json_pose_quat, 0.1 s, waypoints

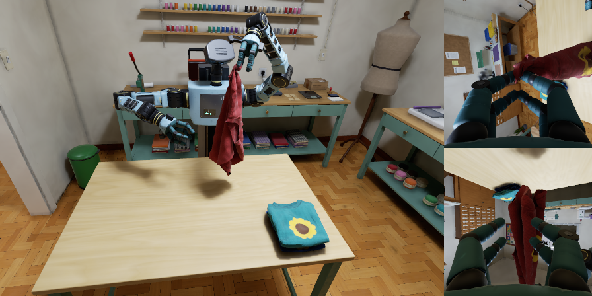R 468 -170 271, 46 80 -38, -87 50 0, 40, tips 19 -28 131, 19 28 131, -19 28 131, -19 -28 131. L 531 42 587, 73 -35 -58, -59 10 -80, 0, tips 19 10 128, 19 -6 128, -19 -5 128, -19 5 128. Base. Camera 1391 -154 788, -84 13 -53, 13 99 4
{"right": {"position": [0.468, -0.170, 0.271], "rotation": [0.483, -0.416, 0.718, 0.278], "gripper": 0.040, "thumb": [0.019, -0.028, 0.131], "index": [0.019, 0.028, 0.131], "middle": [-0.019, 0.028, 0.131], "ring": [-0.019, -0.028, 0.131]}, "left": {"position": [0.531, 0.042, 0.587], "rotation": [0.211, -0.537, 0.709, -0.404], "gripper": 0.000, "thumb": [0.019, 0.010, 0.128], "index": [0.019, -0.006, 0.128], "middle": [-0.019, -0.005, 0.128], "ring": [-0.019, 0.005, 0.128]}, "base": [0.000, 0.000, 0.000]}

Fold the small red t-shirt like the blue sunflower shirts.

{"right": {"gripper": 0.039}, "left": {"position": [0.530, 0.045, 0.590], "rotation": [0.273, -0.405, 0.799, -0.351], "thumb": [0.019, -0.012, 0.116], "index": [0.019, 0.025, 0.105], "middle": [-0.019, 0.025, 0.106], "ring": [-0.019, -0.025, 0.106]}, "base": [0.001, 0.000, 0.000]}
